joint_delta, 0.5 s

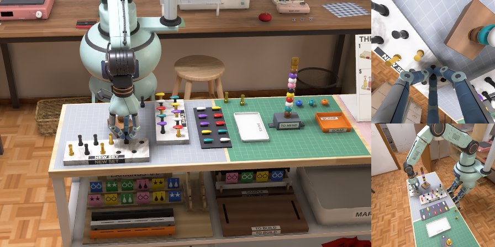R joints -3 45 84 -1 43 -110, 560 28 53, -1 -1 -100, -40 92 -1, 4, tips 0 -9 146, 8 5 146, -10 6 146. Torso joints 287. Base. Camera 1926 93 965, -84 8 -54, 8 100 1

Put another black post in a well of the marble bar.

R500505499500496500496t500501499i498499499m502499499 B500500500
